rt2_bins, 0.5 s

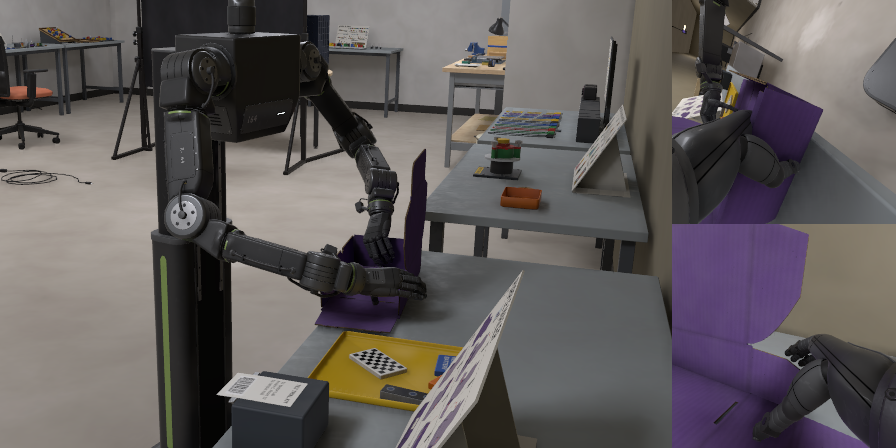R 530 -121 868, 9 71 -70, 86 29 41, 81, tips 12 -12 102, 18 91 103, 4 91 104, -11 91 101, -24 89 85. L 365 131 836, 34 8 -94, -3 100 7, 2, tips 15 -26 104, 17 -43 104, 4 -40 102, -10 -37 100, -22 -40 91. Base. Camera 1200 -1564 1458, -48 84 -27, 87 50 2

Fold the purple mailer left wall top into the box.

0 144 112 148 103 173 128 0 128 128 128 128 128 128 128 128 128 128 128 128 128 128 128 128 127 132 128 128 128 255 128 128 128 128 128 128 128 128 128 128 128 128 128 128 128 128 128 128
